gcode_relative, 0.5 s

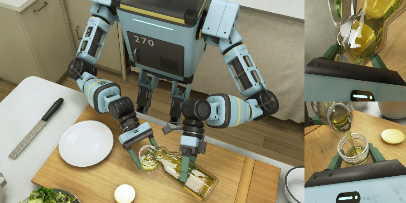R 565 179 1023, 50 75 -44, 83 -55 0, 71. L 605 322 1091, 82 19 -54, -56 11 -82, 84. Camera 1013 374 1910, -60 -25 -76, -40 92 1

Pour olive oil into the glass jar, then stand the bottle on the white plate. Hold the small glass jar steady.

T1 G91 G1 X0.0 Y0.0 Z0.0 A0.0 B0.0 C0.0 S61.5
T2 G91 G1 X-0.4 Y0.1 Z3.6 A1.4 B-0.2 C0.1 S73.7
